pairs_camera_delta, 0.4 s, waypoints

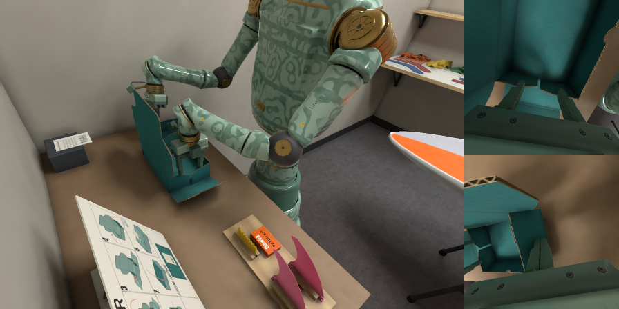R -304 -121 960, -9 94 33, -59 -32 74, 0. L -142 46 829, -8 77 63, 79 -33 51, 65. Base. Camera 1422, 8 -78 -62

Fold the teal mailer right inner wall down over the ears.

R: position x=+13 y=+34 z=+0 rotation rx=-6.9 ry=+2.6 rz=-4.2 grip=+65 | L: position x=+0 y=+6 z=+5 rotation rx=-0.3 ry=-0.6 rz=+0.3 grip=-1 | base forward=+0 left=+0 turn_left=+0.0
